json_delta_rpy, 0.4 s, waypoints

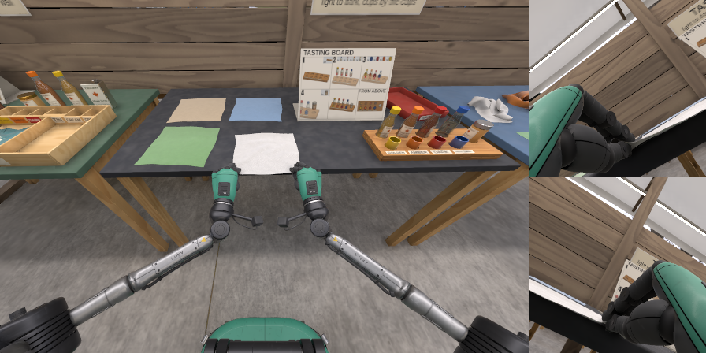R 588 -102 14, 88 18 -43, 44 0 90, 0, tips 14 43 125, 23 48 125, 7 50 127, -10 42 57, -22 42 51. L 584 99 15, 90 -4 -43, -43 0 -90, 0, tips 16 -41 125, 25 -47 125, 7 -47 126, -10 -42 56, -22 -41 51. Base. Head 0 38. Camera 153 0 448, 68 0 -73, 0 -100 0

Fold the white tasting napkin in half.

{"right": {"position": {"x": -12.5, "y": 0.1, "z": 22.3}, "rotation": {"roll": 0.1, "pitch": 5.7, "yaw": -0.1}, "thumb": {"thumb_x": 5.1, "thumb_y": 35.0, "thumb_z": -17.1}, "index": {"index_x": -4.7, "index_y": -15.7, "index_z": -7.9}, "middle": {"middle_x": -2.6, "middle_y": -18.0, "middle_z": -11.3}, "ring": {"ring_x": 0.0, "ring_y": 2.0, "ring_z": -1.0}, "little": {"little_x": 0.3, "little_y": 0.0, "little_z": -0.1}}, "left": {"position": {"x": -13.6, "y": -0.8, "z": 23.1}, "rotation": {"roll": -0.5, "pitch": 5.6, "yaw": -0.1}, "thumb": {"thumb_x": 3.3, "thumb_y": -33.2, "thumb_z": -16.8}, "index": {"index_x": -7.1, "index_y": 14.9, "index_z": -7.3}, "middle": {"middle_x": -3.2, "middle_y": 15.3, "middle_z": -9.7}, "ring": {"ring_x": 0.2, "ring_y": -1.5, "ring_z": -0.5}, "little": {"little_x": 0.2, "little_y": -0.7, "little_z": -0.7}}, "base": {"forward": -0.2, "left": 0.1, "turn_left": 0.0}}
